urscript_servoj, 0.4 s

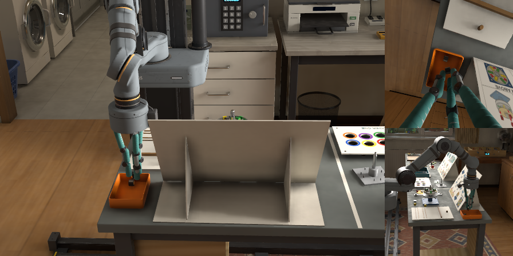R joints 12 -22 43 86 -16 59 -66, 632 44 866, 0 0 -100, -87 50 0, 17. Torso joints 719. Base. Camera 1819 334 1593, -89 -10 -45, -9 100 -4
servoj([0.2096, -0.3911, 0.7525, 1.5048, -0.2746, 1.0288, -1.1443])
rq_move(221)
set_torso([0.719])
set_base([0.000, 0.000, 0.0000])

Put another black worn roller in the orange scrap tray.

servoj([0.2100, -0.3912, 0.7834, 1.5053, -0.2628, 0.9917, -1.1337])
rq_move(230)
